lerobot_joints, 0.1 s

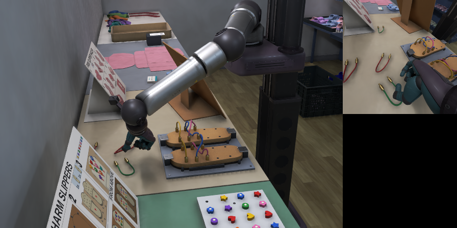R joints -64 94 -60 50 -140 -82 -9, 539 277 67, 43 -19 -88, -67 -72 -17, 12, tips 17 28 106, 17 67 108, 6 43 74, -10 40 66, -22 39 59. Torso joints 827. Base. Camera 516 1368 689, -10 -90 -42, -99 13 -4
{"j1.pos": -63.9, "j2.pos": 94.3, "j3.pos": -59.9, "j4.pos": 49.7, "j5.pos": -140.2, "j6.pos": -81.8, "j7.pos": -9.5, "grip.pos": 13, "thumb_x.pos": 17.5, "thumb_y.pos": 27.7, "thumb_z.pos": 106.3, "index_x.pos": 17.4, "index_y.pos": 66.6, "index_z.pos": 107.6, "middle_x.pos": 5.9, "middle_y.pos": 43.4, "middle_z.pos": 74.4, "ring_x.pos": -10.1, "ring_y.pos": 40.1, "ring_z.pos": 65.6, "little_x.pos": -21.6, "little_y.pos": 39.1, "little_z.pos": 59.3, "t1.pos": 826.6, "forward.pos": 0.0, "left.pos": 0.0, "turn_left.pos": 0.0}

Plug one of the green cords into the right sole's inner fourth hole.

{"j1.pos": -61.9, "j2.pos": 95.0, "j3.pos": -59.4, "j4.pos": 47.8, "j5.pos": -139.4, "j6.pos": -82.5, "j7.pos": -8.4, "grip.pos": 13, "thumb_x.pos": 17.4, "thumb_y.pos": 27.5, "thumb_z.pos": 106.2, "index_x.pos": 17.6, "index_y.pos": 66.1, "index_z.pos": 107.4, "middle_x.pos": 5.9, "middle_y.pos": 43.5, "middle_z.pos": 74.6, "ring_x.pos": -10.1, "ring_y.pos": 40.2, "ring_z.pos": 65.7, "little_x.pos": -21.1, "little_y.pos": 39.5, "little_z.pos": 59.2, "t1.pos": 826.6, "forward.pos": -0.1, "left.pos": -0.2, "turn_left.pos": 0.0}
